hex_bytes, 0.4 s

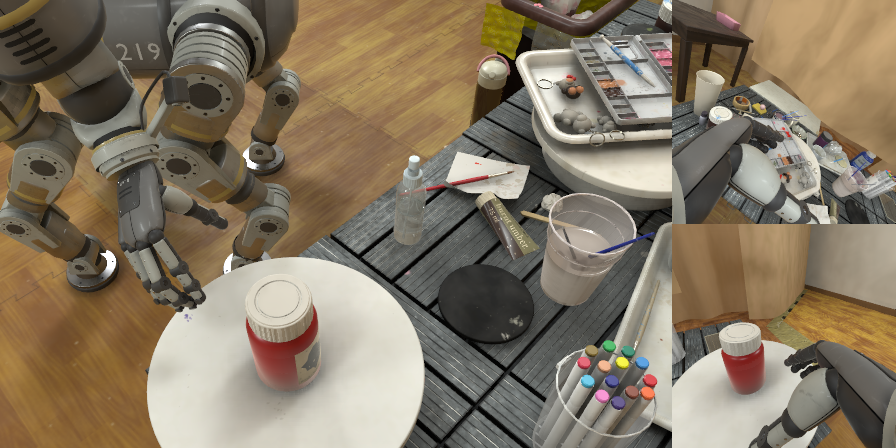R -145 489 395, 61 79 -9, -13 0 -99, 81, tips 12 -10 103, 17 89 104, 3 89 106, -13 89 103, -24 88 86. L 273 336 944, -20 38 -90, -97 -18 14, 81, tips 13 10 103, 18 -89 104, 3 -89 105, -11 -90 102, -24 -88 86. Camera 643, -2 75 67, 100 2 0

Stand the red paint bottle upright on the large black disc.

B409B96996868069DE0008008008008008008008008008008218067F6800800800800800801800800800000800800800800800800800800800800800800800800800
